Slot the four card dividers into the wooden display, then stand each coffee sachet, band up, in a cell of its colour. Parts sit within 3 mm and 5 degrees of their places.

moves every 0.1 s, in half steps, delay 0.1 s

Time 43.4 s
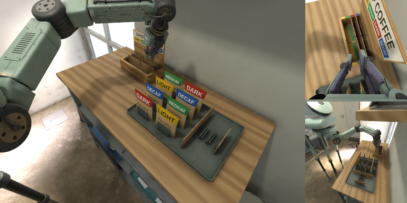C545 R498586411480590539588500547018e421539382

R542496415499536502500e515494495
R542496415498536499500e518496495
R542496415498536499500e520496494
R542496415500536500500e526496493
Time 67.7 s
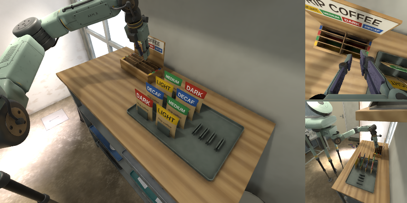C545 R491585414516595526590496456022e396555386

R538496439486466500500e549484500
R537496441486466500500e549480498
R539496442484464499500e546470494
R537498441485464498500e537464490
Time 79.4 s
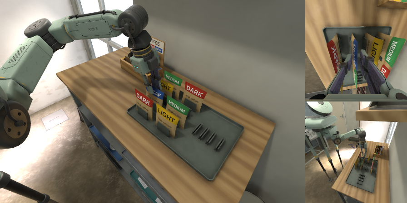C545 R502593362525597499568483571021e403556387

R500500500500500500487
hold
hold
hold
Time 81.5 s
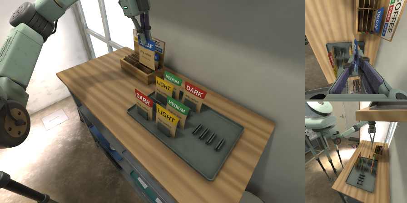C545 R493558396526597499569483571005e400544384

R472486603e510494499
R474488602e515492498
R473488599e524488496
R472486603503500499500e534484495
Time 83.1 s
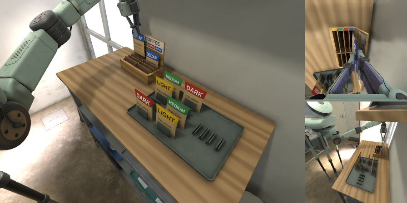C545 R480573450526597499570482569005e411549386

R500498500
hold
hold
R502518501499500502500
R501536503497500505500
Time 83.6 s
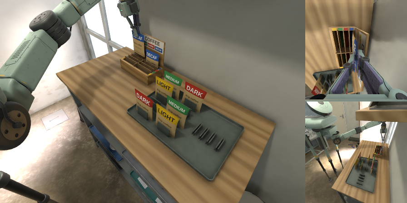C545 R480573450526597499570482569005e411549386

R501550503495500504500
R502554501496500502500
R500552500
R500548500
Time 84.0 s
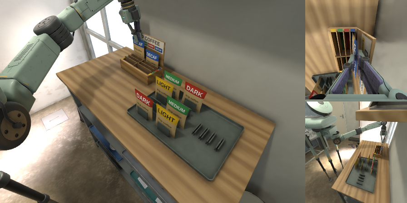C545 R481583450524597497570485570005e412554387

R500534500
R500522500e492506502
R500508500
R500502500500500500505
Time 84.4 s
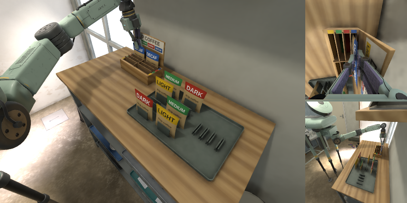C545 R481591450524597497570485570005e409559388

hold
hold
hold
R500496500
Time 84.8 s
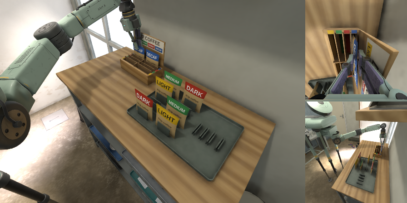C545 R481591450524597497570485570011e409559388

R498482499
R498462496
R496434491
R500422481500500500511
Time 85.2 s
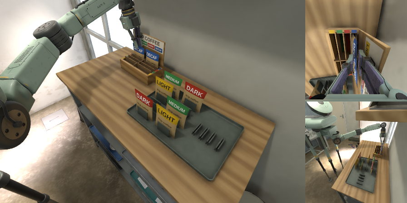C545 R480587450524597497570485570011e409557387

R522440455498500499500
R548470428498500496500e485492498
R561496415496500495500e483506501
R563506412496500495500e489514502
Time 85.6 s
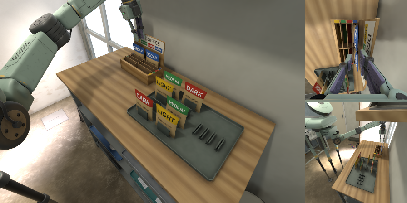C545 R485575441525597496570485570022e409552386

R563510412494500494500e500518504
R562510414494500494500e507518504
R562512414494500494500e514514504
R566512411494502494500e519512503
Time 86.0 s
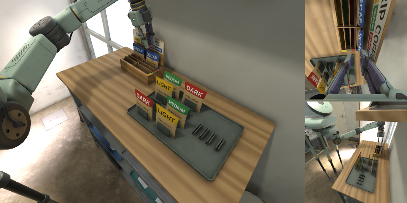C545 R498576422529596494569484571022e408555387

R565510413494502494500
R562510414496500495500
R561510415496500495500
R563510412494500494500e533508500
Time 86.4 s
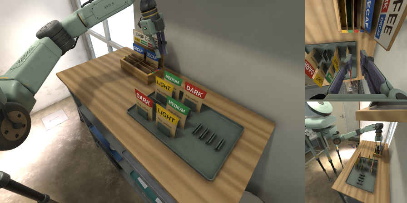C545 R512579404532594491569484571022e412558387

R563510415494500494500e537502497
R562510414496502495500e538502496
R560510417496502495500e541504495
R559508419496500495500e542502493
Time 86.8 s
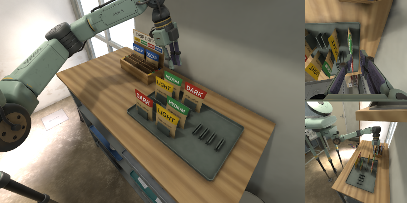C545 R525581385535593488568483571022e420559387

R552508429496500495500
R541506446498500496500
R529504462498500496500
R516502475
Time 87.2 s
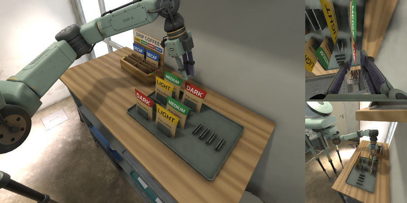C545 R536583370538591486568483571022e429559385

R507500488
hold
hold
hold
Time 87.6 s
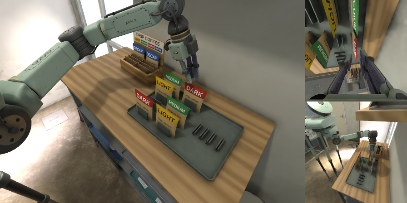C545 R539583367539591485568483571022e431560385

hold
R506516499
R514532497
R519544493e507518500
R521544492e513516499
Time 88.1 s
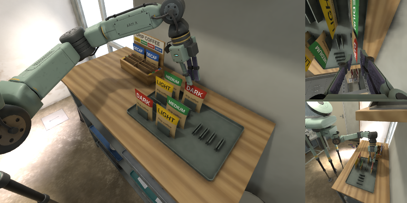C545 R539585366539591485568483571022e432562385

R516536494e507516500
R509524496e503510499
R504514498
hold
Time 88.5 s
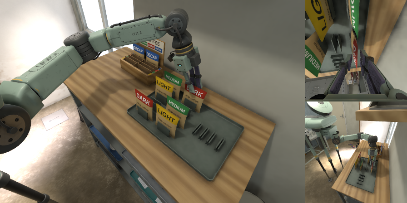C545 R543594365539591485568483571022e434565385

hold
R500498500500500500487
hold
hold
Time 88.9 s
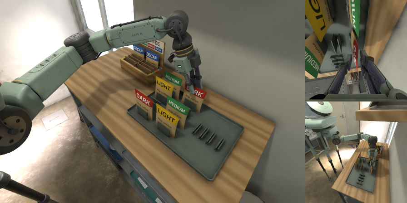C545 R543594365539591485568483571022e434565385

hold
R500500500500500500497
hold
hold
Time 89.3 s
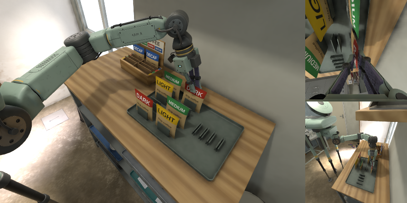C545 R543594365539591485568483571009e434565385

hold
R500482500500500500496
R500458500
R500428500
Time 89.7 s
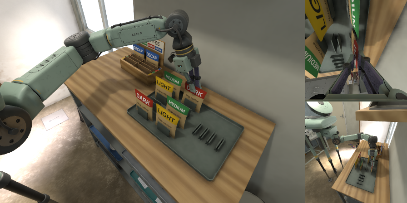C545 R543593365539591485568483571008e434564385

R500408500e512448489
R500394500e514438485
R500392500e516440482
R496390507e516442479
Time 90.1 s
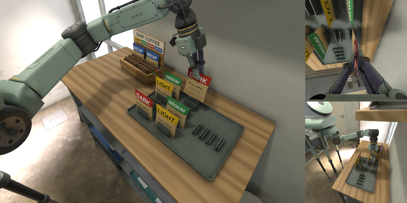C545 R543575365539591485568483571006e437554382

R488402516e507448481
R465444544e479476499
R445486572e452504517
R432514589500500500500e436522526
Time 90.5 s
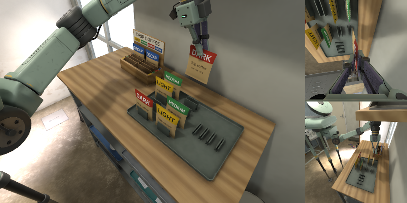C545 R540555369539591485568483571006e438544379

R432522585e440528524
R432524585500502500500e441526519
R434526586e445522515
R433524588e448520512
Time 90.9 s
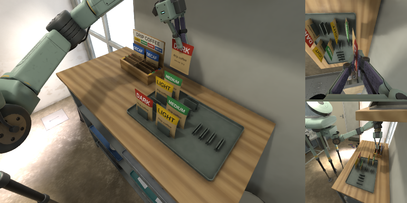C545 R525559387539591485568482571006e425549384

R433524583e451520509
R433524583e455518507
R433522583e464516505
R434522586502502501500e467514503
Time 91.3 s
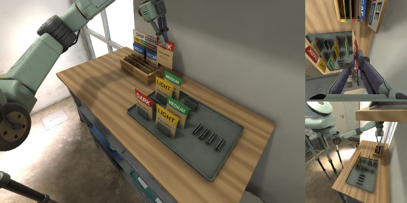C545 R511564406539591484569482571006e414554387

R436524583e475510503
R448526567e482512503
R461530551e485514502
R478530531e489512502
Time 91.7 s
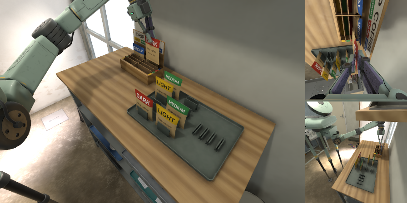C545 R498569423539591484569482570006e408557387

R490524515
R500514504
hold
hold
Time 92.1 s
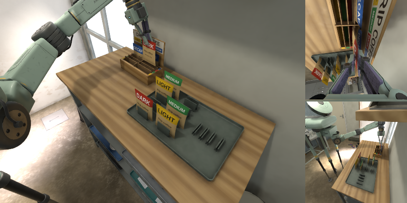C545 R495574427539591485569482570006e406559388

hold
hold
R502516501496500502500
R502534501495500504500
R501550503495500504500
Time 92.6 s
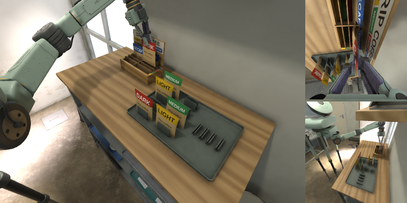C545 R495577427538591483569484570006e407559388

R501554503
R500554500499500502500e491526504
R500548500e492524502
R500536500e492518502
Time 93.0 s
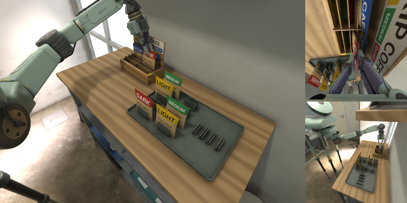C545 R495588427536592482570487570006e406565388

R500522500
hold
R498504499500500500507
hold
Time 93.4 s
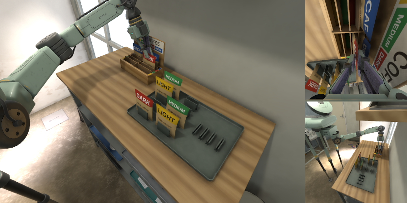C545 R495592427536591482570486570006e405568388

hold
hold
R500496500
R498482499
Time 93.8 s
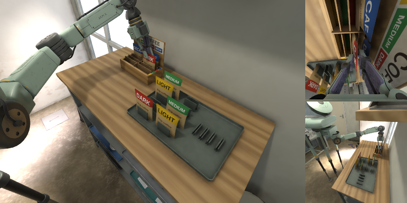C545 R495592427536591482570486570013e405568388

R498464496
R495440492
R492426483500500500509
R491438451502500501500e479470496
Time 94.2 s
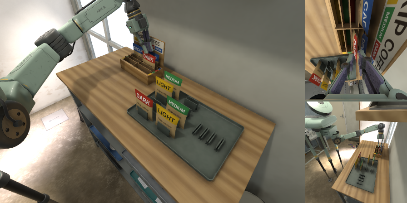C545 R494582426536591482570486570013e406565388

R491468421503500502500e460490496
R492492405505498503500e454506497
R492504400503498502500e459512498
R493510396503500502500e460512496
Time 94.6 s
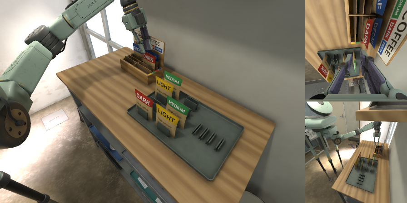C545 R492576410535593486569485571022e399562387

R493514396502500504500e465508495
R494512397502498504500
R493512396503498502500
R493512396503498502500
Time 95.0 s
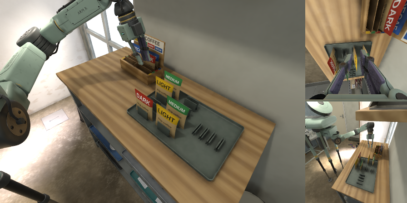C545 R491578390533594489569484571022e392563387

R494510397503500502500e494494498
R495510400502500504500e498486499
R493510403502498504500e503484499
R496510417e504486500
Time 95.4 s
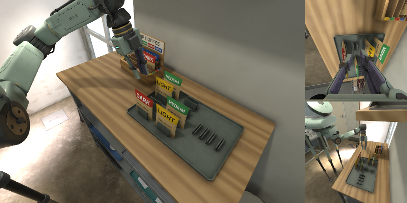C545 R489581366531595493568483571022e390562386

R497508434502500501500e509488501
R498506454
R498502473
hold
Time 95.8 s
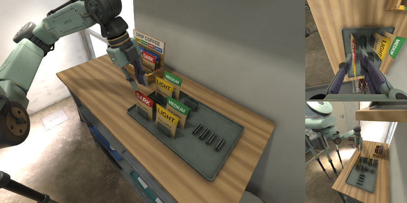C545 R488582354531595495568482571022e391559386

R499500497
R500500500
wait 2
R506516499
R509534496
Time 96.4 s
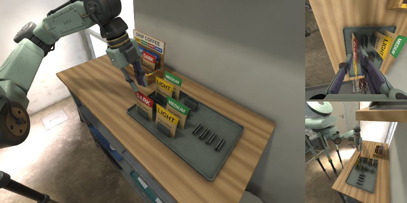C545 R488582353531595494568482571022e392559386

R515546495
R515546495e511516502
R512538496e506512502
R507526500
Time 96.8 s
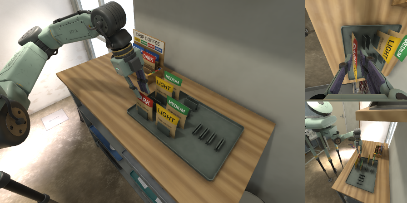C545 R491591352530595494568483571022e393563387

R504514500
hold
hold
R500498500500500500487
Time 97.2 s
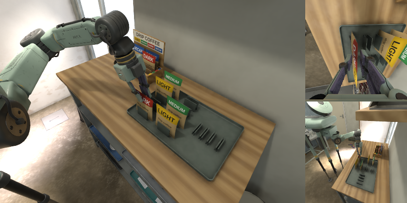C545 R492594352531595494568482571022e394565387

hold
hold
hold
hold
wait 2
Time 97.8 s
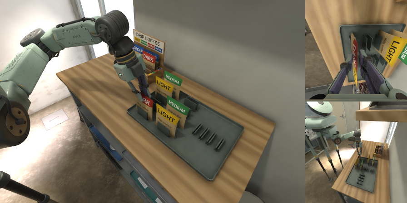C545 R492594352531595494568483571013e394565387

R500500500500500500497
hold
hold
hold
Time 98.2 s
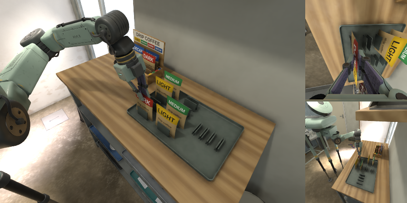C545 R492594352531595494568482571008e394565387

hold
R500482500
R500462500
R500434500
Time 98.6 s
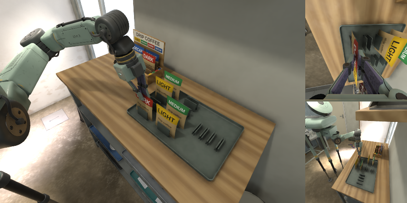C545 R492593352531595494568483571007e394564387

R499416502e510450495
R497410517e505446492
R493414538
R488438568
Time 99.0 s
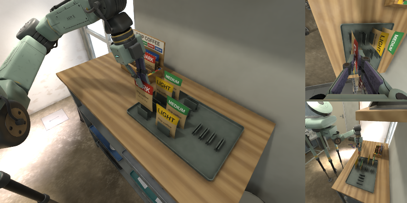C545 R492577353531595494568482571007e396555386

R483464591
R481478601e468490491
R481480601e464472486
R481480601e479482492
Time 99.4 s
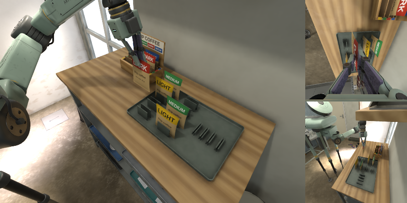C545 R488567370531595493568483571007e392553385

R481482601e489490495
R480482603e488474490
R479480600502502501500e495468490
R480478603e508480495
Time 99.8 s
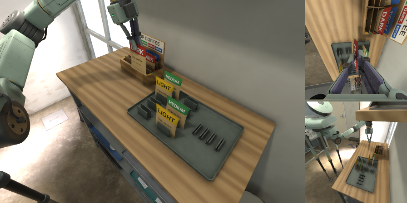C545 R484562392531595493568483571007e388548383

R482482603e519488500
R481482604
R481480601503500499500
R481480601
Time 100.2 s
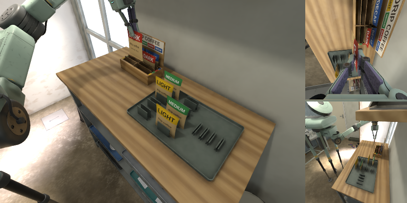C545 R480558414530595493569483570007e392545383

R482482603
R484496596
R488516587502500501500e555488499
R496546566
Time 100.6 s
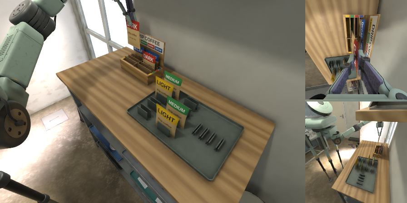C545 R476554433531595493569483570007e403542383

R504570538
R506578520
R506566509
R505546503
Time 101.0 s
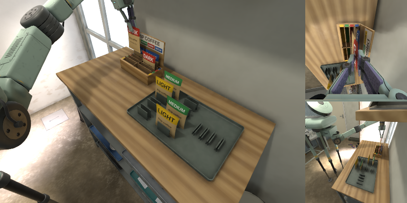C545 R475567445531595493569483570007e406547385

R503528502
R502512501
hold
hold
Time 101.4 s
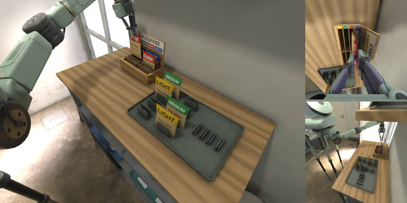C545 R476574446530595494569482570007e404551386

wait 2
R500518500501500498500e486506500
R500536500502500497500e475518503
R500552500e473530505
R502554501501500498500
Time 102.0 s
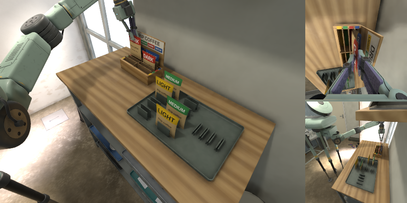C545 R476578446531595494569481570007e401553386

R500554500
R500548500
R500534500
R500522500
